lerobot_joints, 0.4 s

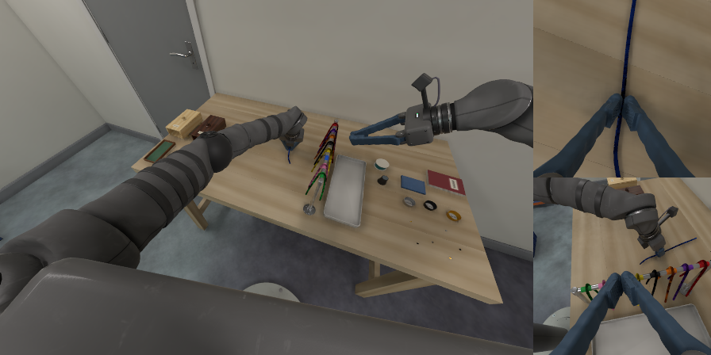R joints 101 68 -99 113 -71 51 -56, 532 -171 287, 27 74 -61, 95 -30 7, 0. L joints 72 -2 -85 38 -144 71 27, 765 10 16, 44 0 -90, 0 -100 0, 2. Camera 94 13 619, 61 10 -79, 17 -99 0
{"right_j1.pos": 100.8, "right_j2.pos": 67.6, "right_j3.pos": -99.1, "right_j4.pos": 112.8, "right_j5.pos": -70.6, "right_j6.pos": 50.8, "right_j7.pos": -55.8, "right_grip.pos": 0, "left_j1.pos": 72.4, "left_j2.pos": -1.9, "left_j3.pos": -84.8, "left_j4.pos": 37.9, "left_j5.pos": -144.1, "left_j6.pos": 71.4, "left_j7.pos": 27.0, "left_grip.pos": 2}

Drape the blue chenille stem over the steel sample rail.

{"right_j1.pos": 100.8, "right_j2.pos": 67.6, "right_j3.pos": -99.1, "right_j4.pos": 112.9, "right_j5.pos": -70.6, "right_j6.pos": 50.8, "right_j7.pos": -55.7, "right_grip.pos": 0, "left_j1.pos": 74.3, "left_j2.pos": 0.2, "left_j3.pos": -86.5, "left_j4.pos": 42.3, "left_j5.pos": -143.0, "left_j6.pos": 73.5, "left_j7.pos": 28.3, "left_grip.pos": 0}
